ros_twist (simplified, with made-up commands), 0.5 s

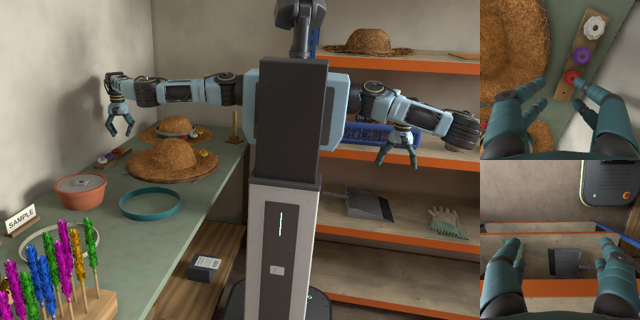R 271 -388 846, 0 0 -100, 0 100 0, 112, tips 19 -66 131, 19 66 131, -19 66 131, -19 -66 131. L 219 739 877, 0 -2 -100, -32 95 -2, 39, tips 19 28 131, 19 -28 131, -19 -28 131, -19 28 131. Base. Camera -1184 -82 1386, 91 19 -37, 22 -98 3

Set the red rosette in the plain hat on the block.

right_twist: {linear: {x: 0.000, y: 0.001, z: 0.000}, angular: {x: 0.00, y: 0.00, z: 0.00}}
right_gripper: {position: 0.112}
right_thumb: {thumb_x: 0.000, thumb_y: 0.000, thumb_z: 0.000}
right_index: {index_x: 0.000, index_y: 0.000, index_z: 0.000}
right_middle: {middle_x: 0.000, middle_y: 0.000, middle_z: 0.000}
right_ring: {ring_x: 0.000, ring_y: 0.000, ring_z: 0.000}
left_twist: {linear: {x: -0.005, y: 0.030, z: -0.073}, angular: {x: 0.01, y: 0.00, z: -0.01}}
left_gripper: {position: 0.039}
left_thumb: {thumb_x: 0.000, thumb_y: 0.000, thumb_z: 0.000}
left_index: {index_x: 0.000, index_y: 0.000, index_z: 0.000}
left_middle: {middle_x: 0.000, middle_y: 0.000, middle_z: 0.000}
left_ring: {ring_x: 0.000, ring_y: 0.000, ring_z: 0.000}
cmd_vel: {linear: {x: 0.000, y: 0.000}, angular: {z: 0.000}}
